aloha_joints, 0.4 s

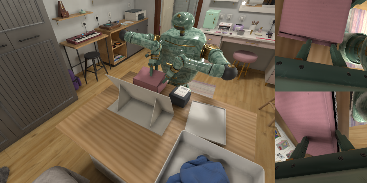R joints 126 34 -99 135 -116 91 -17, 407 -85 108, 23 11 -97, -97 1 -23, 71. L joints 107 36 -88 127 115 -77 23, 409 24 87, 0 -44 -90, -100 0 0, 50. Torso joints 195. Base. Camera 1296 396 727, -63 -46 -62, -57 82 -2
[1.873, 0.633, -1.543, 2.213, 1.999, -1.349, 0.397, 0.46, 2.205, 0.601, -1.723, 2.353, -2.033, 1.587, -0.289, 0.65, 0.195, 0.000, 0.000, 0.000]

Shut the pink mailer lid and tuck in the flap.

[1.864, 0.621, -1.559, 2.207, 1.985, -1.354, 0.405, 0.46, 2.144, 0.602, -1.702, 2.321, -1.899, 1.595, -0.350, 0.64, 0.195, 0.000, 0.000, 0.000]
